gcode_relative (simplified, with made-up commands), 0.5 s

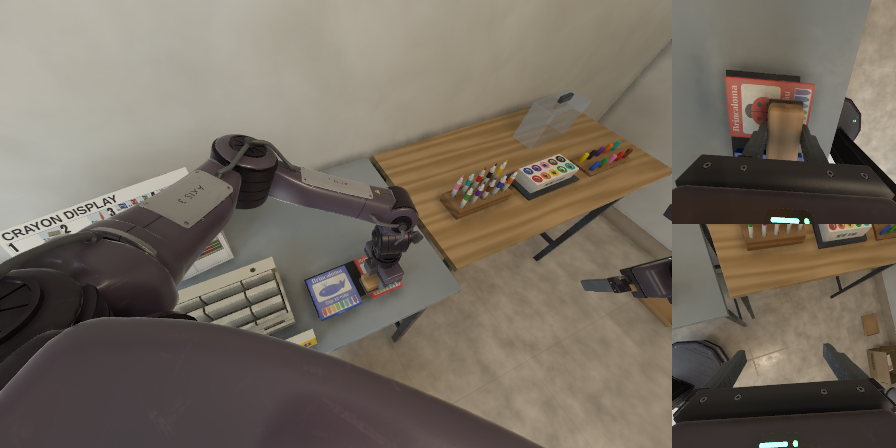R 509 -401 293, 38 0 -92, 52 -82 22, 110. L 449 26 70, 0 1 -100, -72 -70 -1, 43. Base. Head 21 55. Camera 122 23 772, 53 20 -82, 36 -93 0

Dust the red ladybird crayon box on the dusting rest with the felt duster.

T1 G91 G1 X0.1 Y-1.0 Z-0.4
T2 G91 G1 X53.2 Y-3.0 Z0.6 A0.0 B0.0 C0.0 S33.2
